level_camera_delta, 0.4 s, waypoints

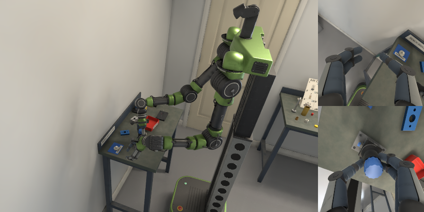R -32 1123 1241, -3 100 8, -33 -8 94, 28, tips 0 -22 143, 12 24 146, -12 23 146. L -93 1050 975, -64 77 -4, -20 -11 97, 40, tips 0 29 145, 12 -28 147, -12 -28 147. Base. Camera 2094, 5 57 82, 100 -9 0

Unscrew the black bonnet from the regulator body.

R498500501500383499486t500531484i500473489m500475490 L499500500500500500499t500500500i500500500m500500500 B500500500
